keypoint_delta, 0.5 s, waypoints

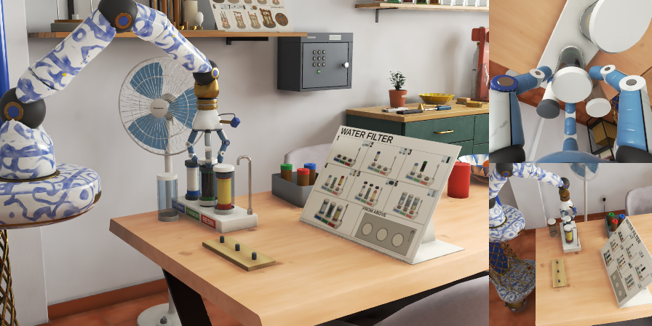R -107 349 1733, 1 100 0, -82 0 -58, 60, tips 0 -38 146, 33 19 146, -33 19 146. Base. Camera 519, 0 20 98, 100 0 0

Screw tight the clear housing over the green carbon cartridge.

R500499500492501463508501534t500523493i472484488m529484488 B500500500
